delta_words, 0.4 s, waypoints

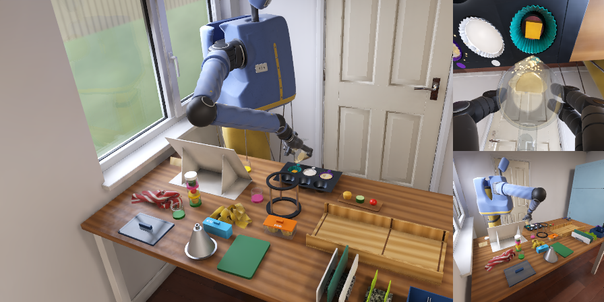R 296 1028 1817, 42 77 48, -75 1 66, 70, tips 0 -47 176, 15 47 178, -15 45 178. Base. Camera 1132, -5 47 88, 99 10 0

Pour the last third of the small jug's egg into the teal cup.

R left 1 down 2 near 1 tipaway 3 tipright 2 close 14t500516497i500486498m500488498 B500500500
